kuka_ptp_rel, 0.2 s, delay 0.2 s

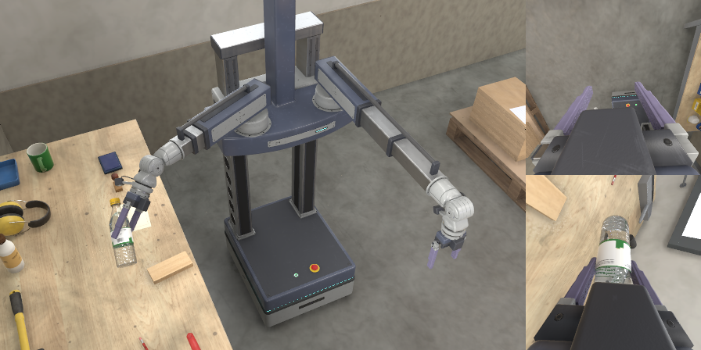R joints 66 26 28 17 -37 -115, 356 -739 1078, 49 -65 -58, 39 -43 81, 59. L joints 0 162 180 0 -90 0, 793 169 978, 0 0 -100, 0 -100 0, 80. Torso joints 727. Camera 1516 -712 2354, -67 26 -70, 40 92 -3

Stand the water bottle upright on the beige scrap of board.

R: PTP_REL {A1 -4.66, A2 -3.6, A3 -3.6, A4 -12.75, A5 -2.09, A6 6.53}
R: GRIP(44.0)
